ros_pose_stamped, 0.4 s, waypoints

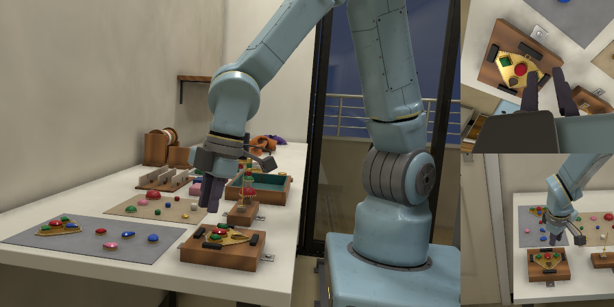R 399 207 72, 14 7 -99, 70 -71 5, 20. Camera 248 827 253, 19 -97 -14, -98 -20 5
pose: {position: {x: 0.3993, y: 0.2069, z: 0.0723}, orientation: {x: -0.921, y: -0.382, z: -0.078, w: 0.007}}
gripper: {position: 0.0201}

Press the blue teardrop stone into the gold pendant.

pose: {position: {x: 0.4820, y: 0.2212, z: 0.0726}, orientation: {x: -0.915, y: -0.375, z: -0.149, w: 0.009}}
